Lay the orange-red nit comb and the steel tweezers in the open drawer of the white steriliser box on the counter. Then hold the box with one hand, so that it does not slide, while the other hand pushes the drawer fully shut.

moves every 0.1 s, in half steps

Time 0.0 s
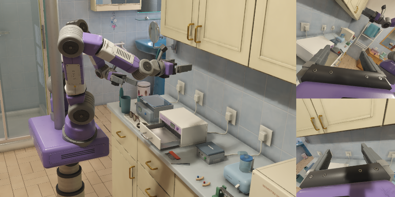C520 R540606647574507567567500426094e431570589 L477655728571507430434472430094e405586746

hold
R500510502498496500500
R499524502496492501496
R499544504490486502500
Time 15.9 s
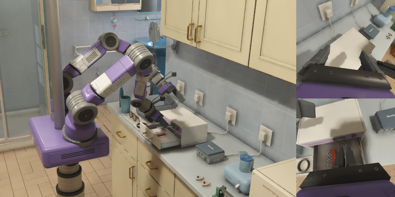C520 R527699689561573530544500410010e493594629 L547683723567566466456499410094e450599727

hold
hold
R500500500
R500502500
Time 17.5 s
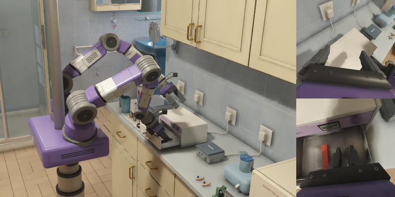C520 R527719689556578528544500410027e501609635 L548683723567567468457500410094e450599727

hold
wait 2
R498484499500498500500
R498464499499496502500
R493440496497494505500
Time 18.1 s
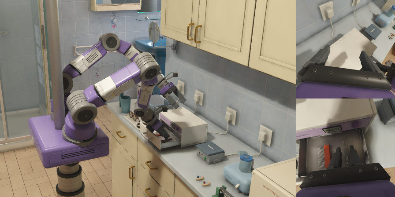C520 R527713689555579528546500411027e500605633 L548683723567567468457500410094e450599727

R485426489495492505500 L500502500
R464432471492484510500 L500512500
R446454453490478517500 L500524500
R434482438488474519500 L500540500
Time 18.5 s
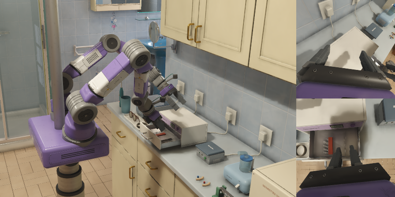C520 R518701681544585530557499418027e489590625 L548686723567567468457500410094e451601728

R431506434486472520500 L500548500
R442536444488476517500 L500542500
R459558458491482512500 L500532500
R478560476494490508500 L500524500
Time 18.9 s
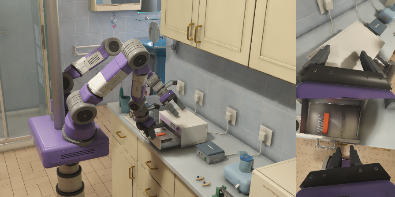C520 R507709671530591529570500428027e489588619 L548695723567567468457500410094e453606731

R494544493 L500518500
R500522500 L500510500
L498510500500500502500
hold
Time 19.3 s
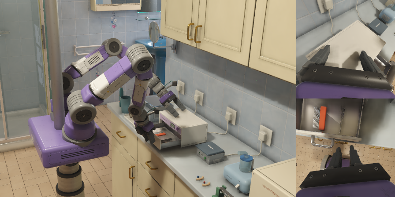C520 R507713670529591528570500428027e493593619 L548695723568566468457500410094e453607732

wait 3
R502502501
hold
hold
R502500500
hold
R504500501
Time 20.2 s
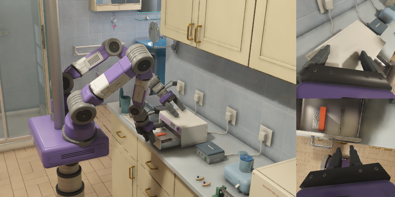C520 R507713670529591528570500428027e493593619 L548695723568566468457500410094e453607732

R514500509505500497500
R528502516510500491500
R549504523517500484500
R565504532522500478500e535546475
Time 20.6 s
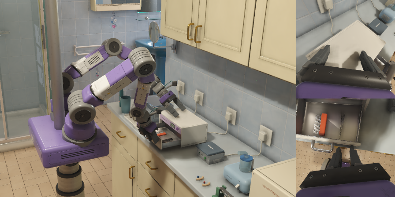C520 R513714673535587535570500429027e497598616 L548695723568566468457500410094e453607732

R574504536523500476500e536554477
R573504538523500476500
R568504535522500478500
R561502531520500481500
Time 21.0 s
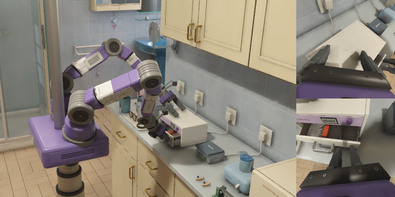C520 R528715681549573548570500428027e504610611 L548695723568566468457500410094e453607732

R546500522513500487500
R530500515
R522500513
R517500510
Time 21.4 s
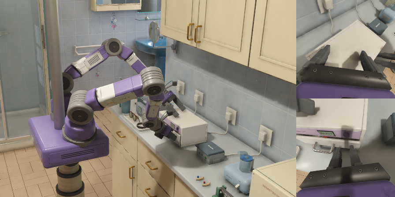C520 R536715685553567552570500429027e507615610 L548695723568566468457500410094e453607731

R512502505
hold
hold
hold
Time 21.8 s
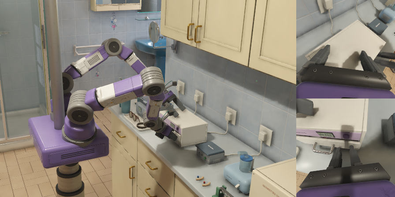C520 R536715685553568552570500428027e507615611 L548695723568566468457500410094e453607731

R493496496
R478492485 L500508502
R461480466498496500500 L500494502
R455464447499494502540 L496474501
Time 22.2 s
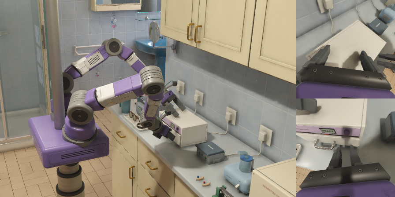C520 R532713682552567552571500429027e505612608 L548695723567567468457500410094e453607731

R463450437497494503540 L485444506
R473444437495492503540 L470426513
R482454451495492503540 L454426521
R490470467497494503540 L444436525
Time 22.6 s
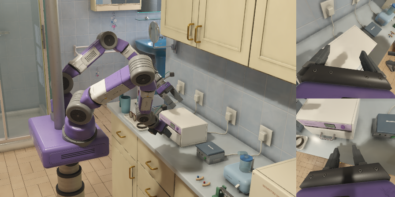C520 R526703670549570553574499432041e495598597 L544683725567567468457500410094e445596729

R494486485499498502540 L452454524
R499496496500500502531 L467472518
L483488508
hold
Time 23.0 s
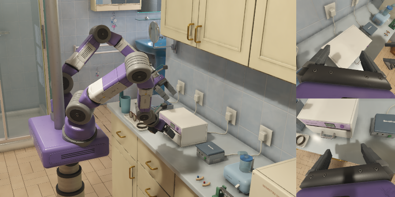C520 R525700667547571553575500434094e492596595 L534674729567567468457500410094e438590730

hold
hold
hold
hold
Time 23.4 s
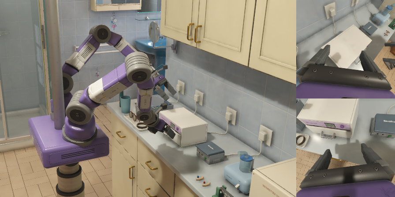C520 R525700667547571553575500434094e492596595 L534674729567567468457500410094e438590730

hold
hold
hold
hold
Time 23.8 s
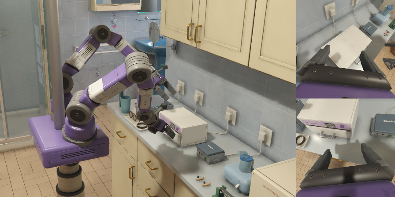C520 R525700667547571553575500434094e492596595 L534674729567567468457500410094e438590730

done
